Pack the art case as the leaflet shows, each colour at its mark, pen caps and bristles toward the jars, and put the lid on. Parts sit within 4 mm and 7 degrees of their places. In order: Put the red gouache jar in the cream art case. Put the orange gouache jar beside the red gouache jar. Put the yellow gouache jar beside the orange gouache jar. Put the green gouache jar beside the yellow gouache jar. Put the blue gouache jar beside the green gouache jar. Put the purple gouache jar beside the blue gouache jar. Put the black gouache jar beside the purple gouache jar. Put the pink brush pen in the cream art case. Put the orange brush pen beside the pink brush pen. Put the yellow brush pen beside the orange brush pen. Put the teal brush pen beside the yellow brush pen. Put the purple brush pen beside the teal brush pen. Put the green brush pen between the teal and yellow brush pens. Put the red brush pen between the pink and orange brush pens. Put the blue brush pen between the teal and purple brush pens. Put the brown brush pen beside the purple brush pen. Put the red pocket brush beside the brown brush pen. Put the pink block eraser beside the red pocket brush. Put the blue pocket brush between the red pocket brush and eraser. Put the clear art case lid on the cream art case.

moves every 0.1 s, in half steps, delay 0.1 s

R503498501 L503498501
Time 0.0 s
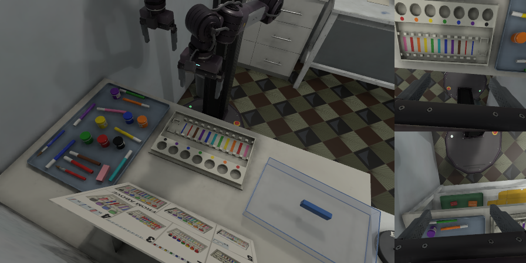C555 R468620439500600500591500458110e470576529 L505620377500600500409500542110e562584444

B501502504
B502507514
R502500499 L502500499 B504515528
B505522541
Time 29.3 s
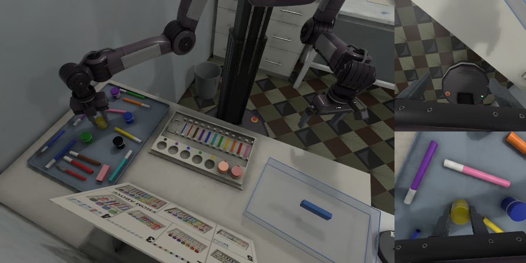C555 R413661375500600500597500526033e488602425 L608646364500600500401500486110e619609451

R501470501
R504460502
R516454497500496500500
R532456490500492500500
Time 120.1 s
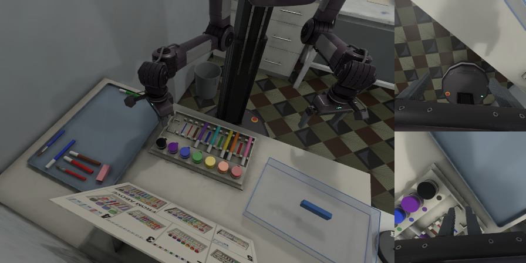C555 R470653371501600500448500586019e524610441 L609646364500600500401500486110e619609450

R406498572500550503500
R411498580501550501500
R420498588500552500500
R428498594499554501500
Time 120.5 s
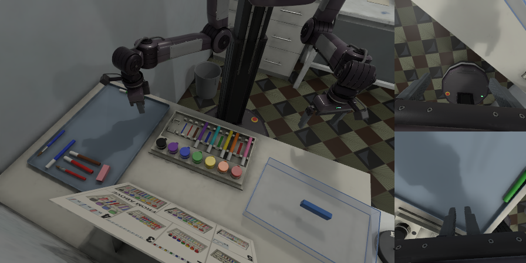C555 R449653387501600500485500599016e521610439 L609646364500600500401500486110e619609450

R438498596500554503500
R448500595501554501500
R462504580501546501500
R474508561501534501500
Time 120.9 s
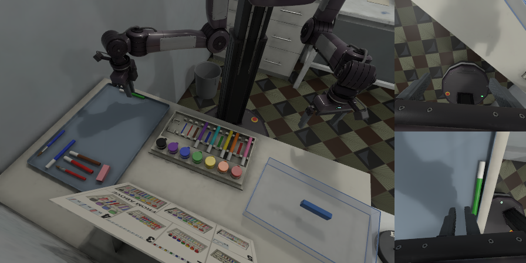C555 R436653408501600500526500596016e520610440 L609646364500600500401500486110e619609450

R487508539501520501500
R496506520501510501500
hold
R503500503
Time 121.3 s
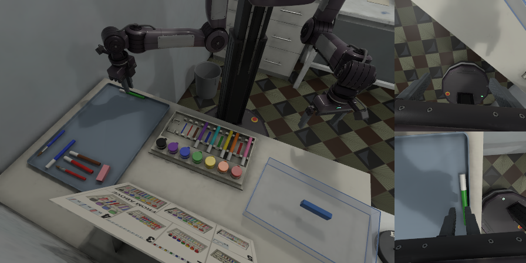C555 R433655415500600500540500592016e519610441 L609646364500600500401500486110e619609450

R501498501500500500500
hold
R501500501
R503506503
R503512503
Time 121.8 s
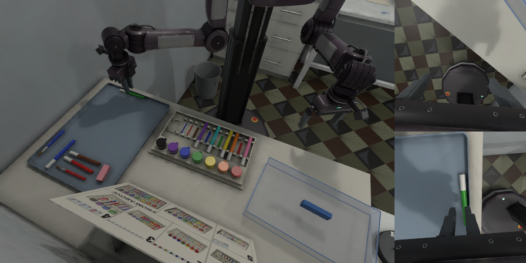C555 R433656415500600500540500592016e519610441 L608646364500600500401500486110e619609450

R501520501500498500500
R503526500
R501526501
R503522503
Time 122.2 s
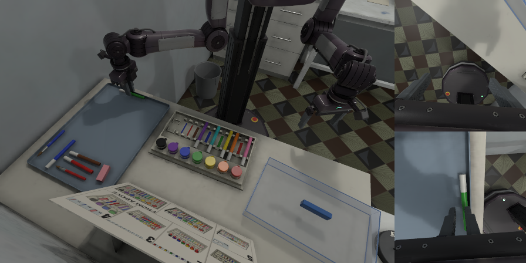C555 R434661414500600501539499592016e520610442 L609646364500600500401500486110e619609450

R503514503
R501506501
R500502500
R500502497
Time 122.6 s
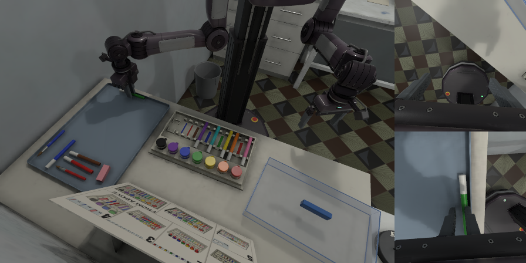C555 R434663415500600501539500592016e520610442 L609646364500600500401500486110e619609450

R499502493
R498504491
R498504491
R498502491
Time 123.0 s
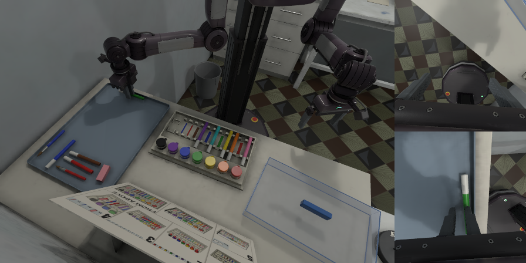C555 R433663413500600501539499592016e518610442 L609646364500600500401500486110e620609450

R499504493
R500502497
R500498500
R500494500
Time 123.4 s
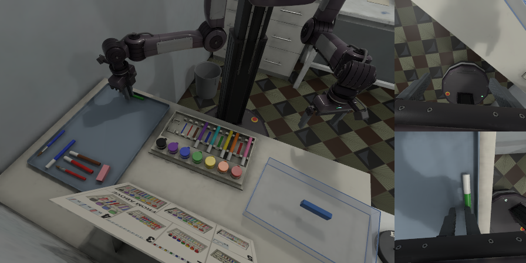C555 R432663412500600501539499592016e517610442 L609646364500600500401500486110e620609450

R501484501
R501476501
R501472504
R500472506
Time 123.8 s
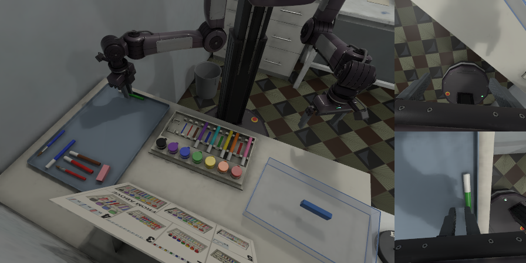C555 R432660411500600500539500592016e517610441 L609646364500600500401500486110e619609450

R501476507
R504482507e501500504
R507490507e504500507
R508496509e504500504
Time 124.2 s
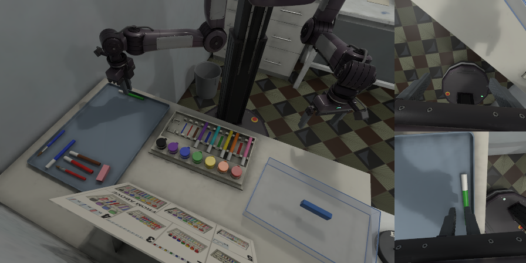C555 R433655412500600500539500592016e518610441 L608646364500600500401500486110e619609450

Re503500503
hold
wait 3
R500498503
hold
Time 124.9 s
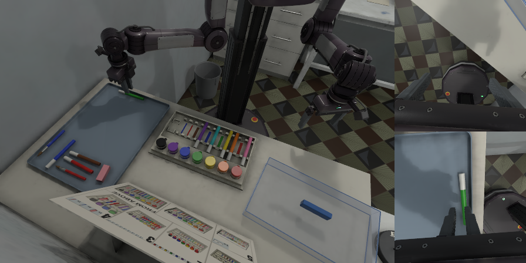C555 R433655413500600501539500592016e519610442 L608646364500600500401500486110e619609450

hold
R501500501
R501504501
R501512501
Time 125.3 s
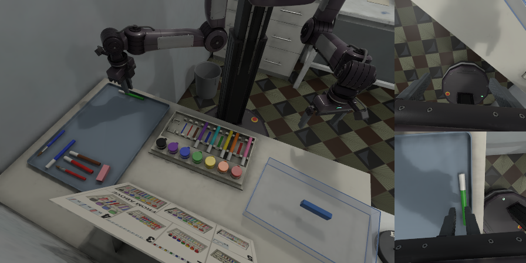C555 R433656413500600500539500592016e518610442 L609646364500600500401500486110e619609450

R501520501
R503526503
R503526503
R503524503
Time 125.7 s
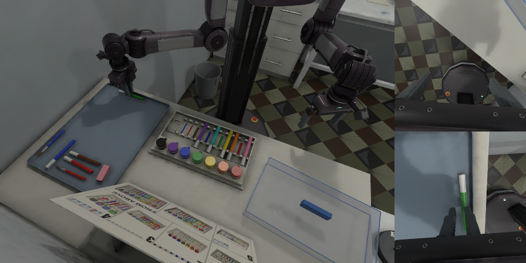C555 R433661413500600501539499592016e519610442 L609646364500600500401500486110e619609450

R501514501
R501506501
R500504500
R500504497
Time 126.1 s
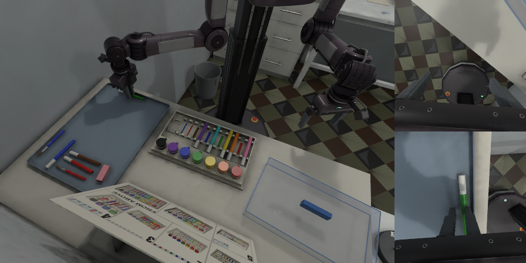C555 R433663413500600501539500592016e519610442 L609646364500600500401500486110e619609450

R499504496
R499504493
R498504491
R496504490
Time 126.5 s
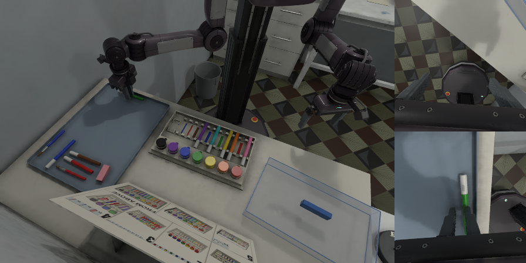C555 R432663412500600501539499592016e518610442 L609646364500600500401500486110e620609450

R496504490
R499504493
R499504496
R500504497
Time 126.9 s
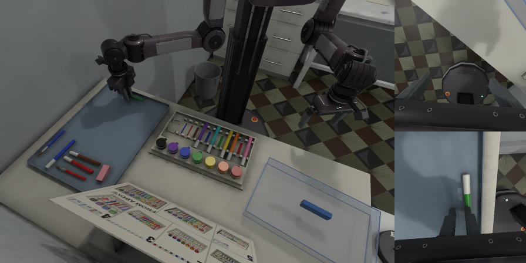C555 R432663410500600501539499592016e516610442 L609646364500600500401500486110e620609450

R501500499
R501496501
R503486503
R503476503
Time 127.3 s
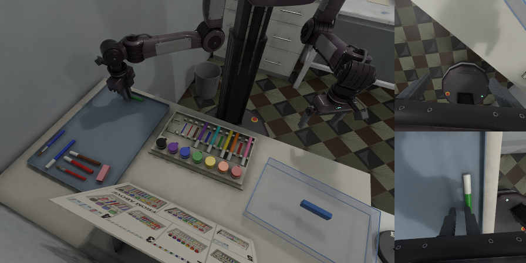C555 R431663409500600501539499592016e516610441 L608646364500600500401500486110e619609450

R500472506
R498472510
R499476514
R502482517500500500505
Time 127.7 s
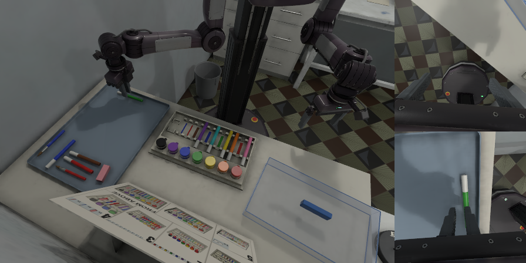C555 R431657411500600500539500592016e516610441 L609646364500600500401500486110e619609450

R506490519
R506494516
hold
hold
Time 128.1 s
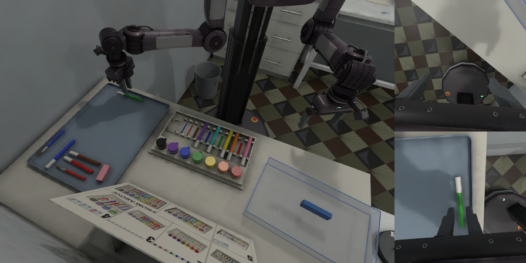C555 R432655414500600500539500592021e517610441 L609646364500600500401500486110e619609450

R501500501
hold
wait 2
R501504501
R501510501
